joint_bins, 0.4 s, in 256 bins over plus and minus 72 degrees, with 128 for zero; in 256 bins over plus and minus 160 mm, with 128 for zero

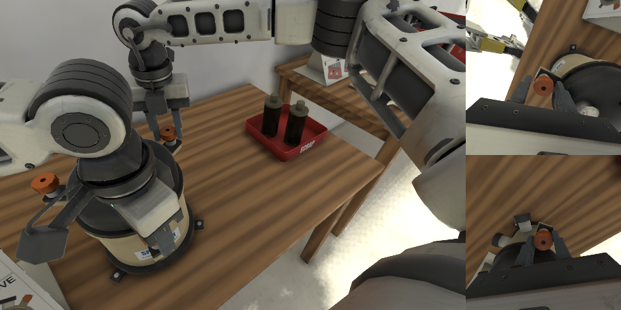R joints 101 23 -102 79 -79 84 -106, 510 -101 197, 0 0 -100, -34 -94 0, 35. L joints 89 13 -85 116 91 -95 -146, 299 -14 198, 0 0 -100, 93 37 0, 48. Torso joints 371. Base. Camera 111 -39 507, 62 -34 -70, -48 -88 0

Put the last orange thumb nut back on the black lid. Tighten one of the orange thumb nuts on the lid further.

130 127 124 127 130 126 211 0 129 128 127 128 128 130 219 111 129 128 128 128
